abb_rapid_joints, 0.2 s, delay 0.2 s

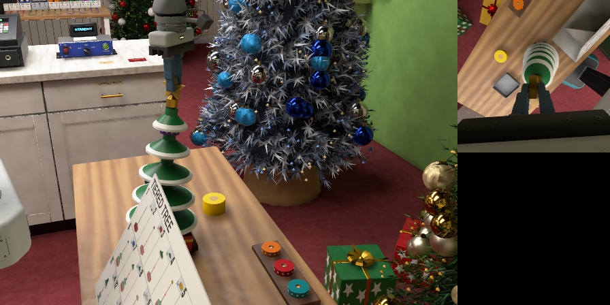R joints -3 16 106 -2 59 -117, 531 18 1130, -2 -3 -100, -86 -51 4, 14. Torso joints 572. Camera 83 -911 1429, 49 77 -41, 84 -54 0
MoveAbsJ [-3.0,15.6,106.4,-1.9,59.5,-116.8], vmax, fine, tool0;
g_MoveTo 14.2;
Set_torso [572.5];

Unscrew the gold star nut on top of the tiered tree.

MoveAbsJ [-2.5,13.0,110.3,0.0,56.7,-117.8], vmax, fine, tool0;
g_MoveTo 0.0;
